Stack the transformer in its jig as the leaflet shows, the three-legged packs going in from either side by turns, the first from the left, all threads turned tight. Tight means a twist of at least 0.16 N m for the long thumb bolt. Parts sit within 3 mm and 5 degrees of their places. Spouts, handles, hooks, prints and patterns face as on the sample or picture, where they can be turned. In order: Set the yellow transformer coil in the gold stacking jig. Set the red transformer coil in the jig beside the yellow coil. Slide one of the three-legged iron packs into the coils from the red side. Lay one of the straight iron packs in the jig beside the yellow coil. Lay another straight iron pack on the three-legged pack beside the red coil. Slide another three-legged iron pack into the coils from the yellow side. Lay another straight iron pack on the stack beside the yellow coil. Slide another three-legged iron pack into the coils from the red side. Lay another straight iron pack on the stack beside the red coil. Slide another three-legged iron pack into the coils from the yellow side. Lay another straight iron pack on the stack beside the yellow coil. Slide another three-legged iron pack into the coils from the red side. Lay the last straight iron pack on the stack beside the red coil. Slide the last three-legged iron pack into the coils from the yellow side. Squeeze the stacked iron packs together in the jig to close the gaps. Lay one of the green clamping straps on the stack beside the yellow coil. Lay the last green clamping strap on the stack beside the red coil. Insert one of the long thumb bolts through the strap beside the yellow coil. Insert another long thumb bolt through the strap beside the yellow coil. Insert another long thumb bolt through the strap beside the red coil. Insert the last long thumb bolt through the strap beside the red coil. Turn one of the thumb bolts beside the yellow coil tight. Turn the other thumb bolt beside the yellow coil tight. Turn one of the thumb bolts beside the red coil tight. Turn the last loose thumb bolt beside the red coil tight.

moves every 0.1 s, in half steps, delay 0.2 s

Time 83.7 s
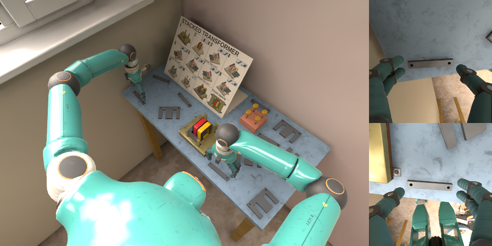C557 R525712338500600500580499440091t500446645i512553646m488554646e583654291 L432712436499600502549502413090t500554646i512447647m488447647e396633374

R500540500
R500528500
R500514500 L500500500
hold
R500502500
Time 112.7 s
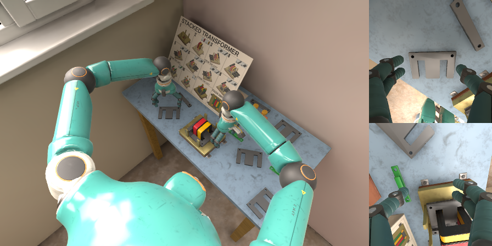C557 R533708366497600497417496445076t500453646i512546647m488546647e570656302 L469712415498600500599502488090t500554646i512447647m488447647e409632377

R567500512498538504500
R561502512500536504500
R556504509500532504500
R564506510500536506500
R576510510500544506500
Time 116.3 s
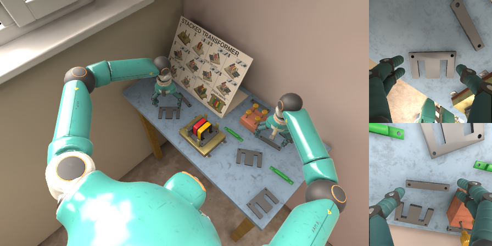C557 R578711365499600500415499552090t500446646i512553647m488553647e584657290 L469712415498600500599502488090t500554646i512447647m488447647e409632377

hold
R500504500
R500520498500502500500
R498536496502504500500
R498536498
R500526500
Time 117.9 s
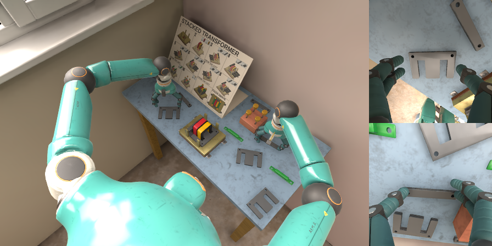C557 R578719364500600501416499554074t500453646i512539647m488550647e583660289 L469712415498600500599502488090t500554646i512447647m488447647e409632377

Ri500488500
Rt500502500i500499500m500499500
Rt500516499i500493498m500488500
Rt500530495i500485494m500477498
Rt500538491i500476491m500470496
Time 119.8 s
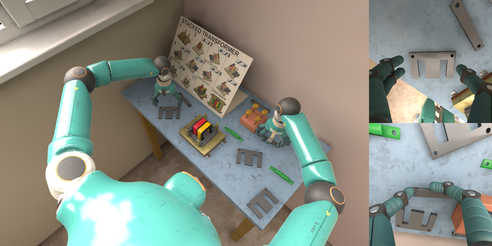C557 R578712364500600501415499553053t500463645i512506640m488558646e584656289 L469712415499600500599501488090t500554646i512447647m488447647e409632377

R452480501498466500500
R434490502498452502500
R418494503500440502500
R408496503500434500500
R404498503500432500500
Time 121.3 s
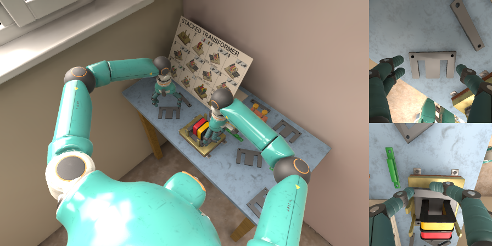C557 R522705367500600499435500424053t500463645i512506640m488558646e564654306 L469712415498600500599501488090t500554646i512447647m488447647e409632377

hold
R496508504500498500500
R491514510502496500500
R493512510502494500500
R498504508500494500500
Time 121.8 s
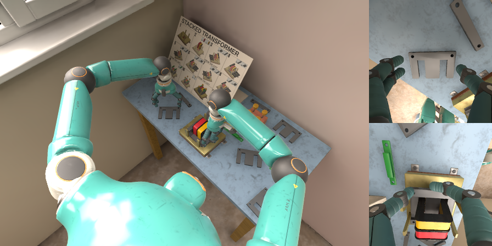C557 R521707367500600499437499422053t500463645i512506640m488558646e563655307 L469712415498600500599502488090t500554646i512447647m488447647e409632377

R502500506
hold
R500500502500506500500
R498500502500510500500
R498502500500508500500
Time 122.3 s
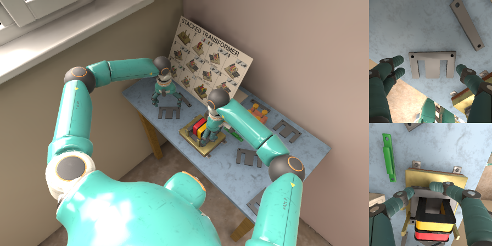C557 R520708369500600499439499421053t500463645i512506640m488558646e562654307 L469712415498600500599502488090t500554646i512447647m488447647e409632377

R498504498t500526493m500465499
R494502496t500517497i500511505m500468499
R492500492t500498501i500530508m500482501
R489500489t500485501i500539507m500493500
R489502489t500484500i500537502m500496500
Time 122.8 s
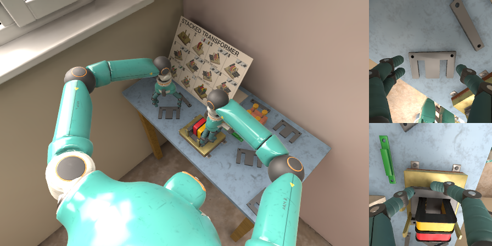C557 R520708369500600499435500424055t500462645i512511642m488558646e562655307 L469712415498600500599502488090t500554646i512447647m488447647e409632377

Rt500485499m500499500
Rt500489499i500512499m500501500
Rt500491499m500501500
hold
R500500500t500498500
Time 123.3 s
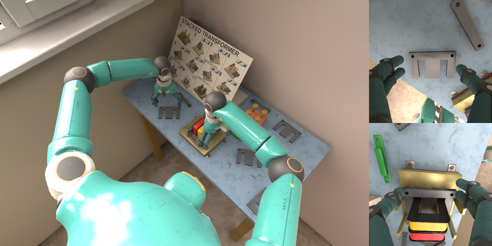C557 R518708367500600499435499424092t500443645i512552647m488552647e562655307 L469712415498600500599502488090t500554646i512447647m488447647e409632377

hold
Rt500502500 L500502500
Rt500503500 L500518500502500498500
Rt500503500 L500536498
Rt500503501 L500538498502500500500
Rt500503501 L500526500
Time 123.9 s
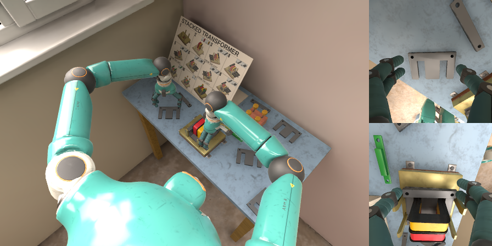C557 R518708367500600499435499424093t500443645i512553647m488553646e562655307 L469714415499600501599501488090t500554646i512447647m488447647e409634377

Rt500504501 L500514500
hold
Rt500503500
Rt500503500 Lt500493500i500504500m500504500
Lt500492500m500505500
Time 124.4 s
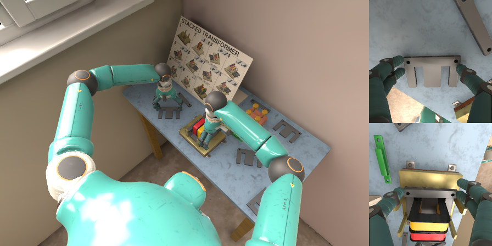C557 R518708367500600499435499424090t500445646i512553647m488553646e562655307 L469719415499600502599501488090t500554646i512447647m488447647e409636377

Lt500493500i500504500m500505500
Lt500497500i500505500m500505500
Li500500499m500505500
Lt500498500m500501500
Lt500496500i500499500
Rt500503500
Lt500496500
Lt500496500m500501500
Lm500501500
hold
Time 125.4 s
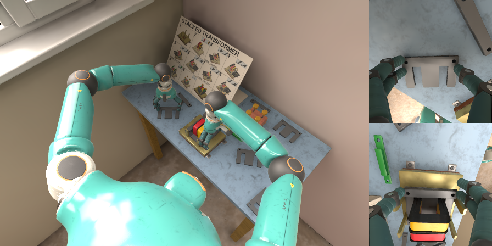C557 R518708367500600499435499424089t500446645i512553647m488553646e562655307 L469719414499600502599501488083t500548645i512448646m488449646e409636377

Lt500501500
Lt500488500i500511500m500511500
Lt500475497i500521499m500522499
Lt500464493i500530497m500530497
hold
Lm500528497
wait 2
R502490496500498500500 L500500500
R507480490500496500500t500501501i500501500m500501500 L500496500
R513480485500482500500t500499500 L500484500
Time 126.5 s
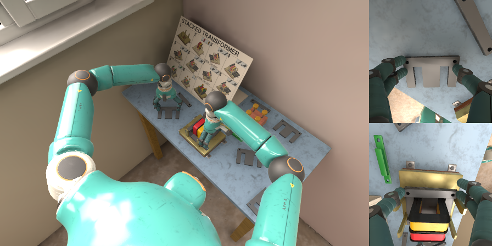C557 R518708367500600499435499424089t500447645i512553647m488553646e562655307 L469719415499600502599501488079t500547645i512450647m488452647e409636377

R519486477500466500500t500498500 L504470498500498500500
R526492465500450500500t500498500 L517462485500484500500e504474500
R531498456500436500500 L534460470500466500500
R535502452500430500500t500499500 L553464457500448500500
R535504450498428500500 L563472448498436500500
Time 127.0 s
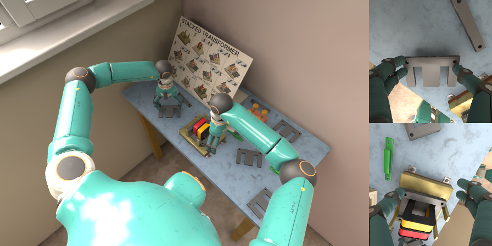C557 R523704360500600500462500408090t500446646i512553647m488553647e569653304 L471713412499600501600501496079t500547645i512450647m488452647e409633377

R535506452498428500500 L565476446498432498500
R533506452498428502500 L561476447500436498500
R533508452500428502500 L549480457500448500500
R535506452500428500500 L534486470498464500500
R535506452500428500500 L519494485498480500500
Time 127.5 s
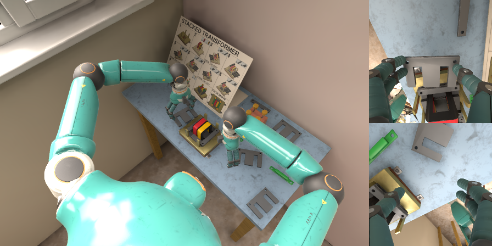C557 R533705346500600500535500406091t500446646i512553647m488553647e584652291 L488706398499600501584500555079t500547645i512450647m488452647e419629378

R533506452498428500500
R533508452498428500500
R533506452500428500500
R535508452500428502500
R535508452500428500500
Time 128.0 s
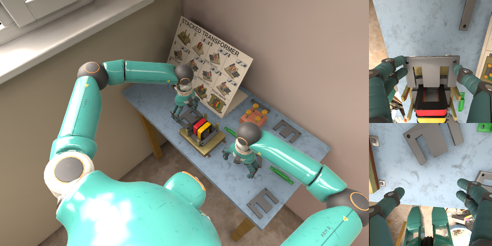C557 R542707334501600500583499444091t500446646i512553647m488553647e592650282 L490705396499600500579500562079t500547645i512450647m488452647e421629378

R533508452500428500500
R533510452500428500500
R535510452500428500500
R535510452500428500500
R533510454498428502500
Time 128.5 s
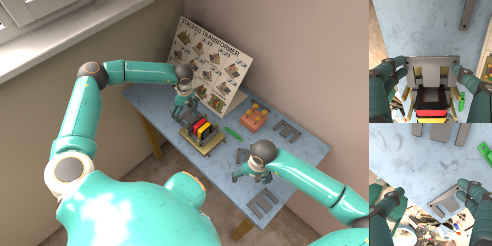C557 R552709319502600501599498515091t500446646i512553647m488553647e602645264 L490705396500600500579500562079t500547645i512450647m488452647e421629378

R531510456498432500500
R526508463500444500500
R520506473500458500500
R509502484500478500500
hold
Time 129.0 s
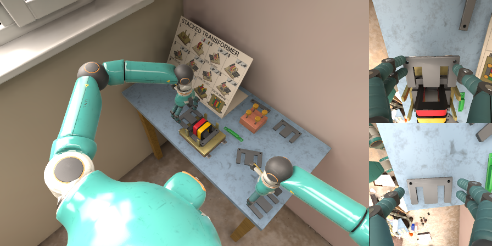C557 R560712309501600501575498566091t500446646i512553647m488553647e606641251 L490705396500600500579500562079t500547645i512450647m488452647e421629378

R500500500
hold
L500498498
L504506492
L509512486
L513510481
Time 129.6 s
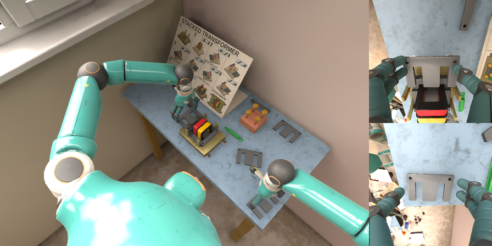C557 R560712308501600501574498568091t500446646i512553647m488553647e606641250 L491706395500600500579500562079t500547645i512450647m488452647e421629378

L517502481
L519498479
R500500500 L519498479
L517498483
L513502487t500466493i500527497
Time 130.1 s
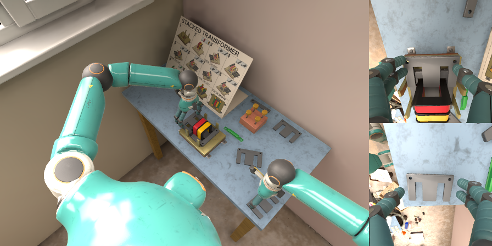C557 R560712308501600501574498568091t500446646i512553647m488553647e606641250 L495707390499600500579500562079t500547645i512450647m488452647e424630378

L506502492500500500500t500474497i500521499m500520499
Lt500491500i500508500m500507500
Lt500503500i500499500m500498500
Lt500505500m500497500
L500498500t500506500i500498500
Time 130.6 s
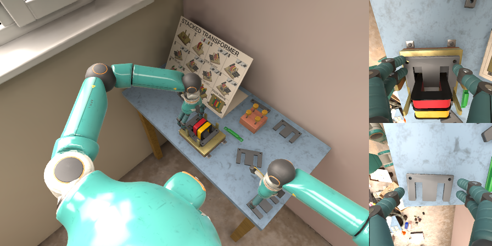C557 R560712308501600501574498568091t500446646i512553647m488553647e606641250 L497708388499600500579500562079t500548646i512451647m488452647e426631378

Lt500504500
Li500499500
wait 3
L500498500
L500496500
L500496500
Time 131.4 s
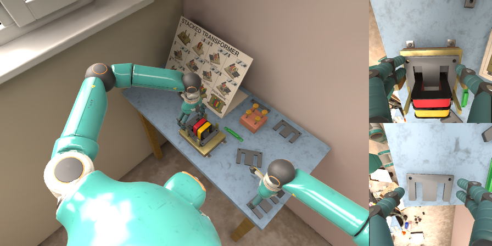C557 R560712308501600501574499568091t500446646i512553647m488553647e606641250 L497707388499600500579501562086t500552646i512449647m488449647e426630378

hold
hold
L491496510t500495500i500504500m500504500
L481494519500502500500i500503500m500503500
L474498527502504498500t500485500i500510500m500510500e478490501
L472506528502504498500t500499500i500502500m500502500
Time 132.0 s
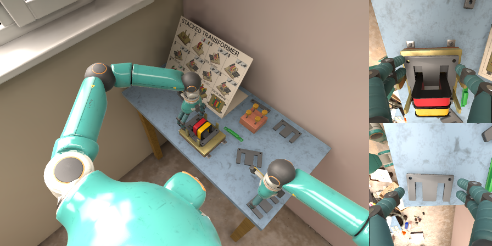C557 R560712308501600501574499568091t500446646i512553647m488553647e606641250 L496706389499600500579500561083t500550646i512450647m488450647e424630378

L481514519t500490500i500510500m500509500
L492518508t500505500i500498500m500498500
L504516498
L511508491
L515502485
